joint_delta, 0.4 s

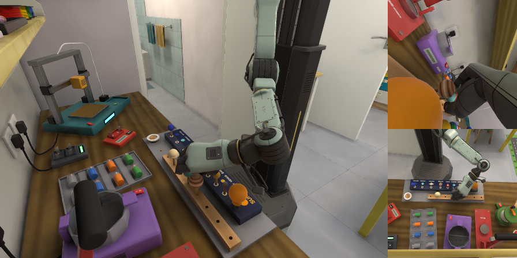R joints -57 31 53 -65 -94 60, 551 340 83, 17 -63 -76, 94 -14 33, 19, tips 20 30 148, 20 83 150, 8 52 89, -13 48 79. Torso joints 694. Camera 711 796 520, -32 -80 -51, -92 38 -2

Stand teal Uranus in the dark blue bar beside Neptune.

R500500500500500500494t500505500i500493500m500501500r500500500
